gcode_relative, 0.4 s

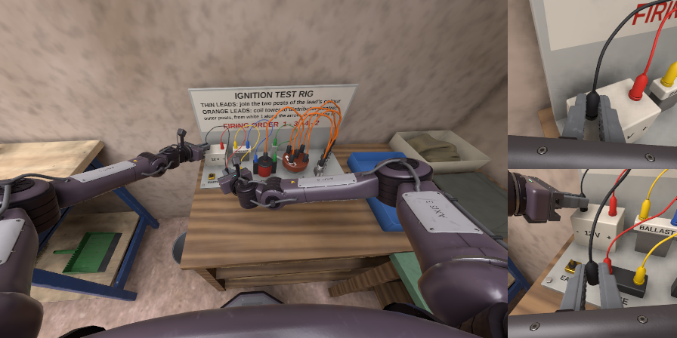R 573 76 140, 82 39 -42, 43 -90 0, 13. L 757 187 122, 79 -45 -41, -49 -87 0, 13. Base. Head -3 48. Camera 126 -4 646, 67 -4 -74, -6 -100 0

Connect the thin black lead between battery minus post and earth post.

T1 G91 G1 X1.9 Y0.2 Z-1.2 A0.0 B0.1 C0.0 S0.1
T2 G91 G1 X-0.4 Y1.7 Z19.1 A-0.6 B-1.2 C-0.2 S0.1
M100 (base) 0.4 -0.1 -0.1
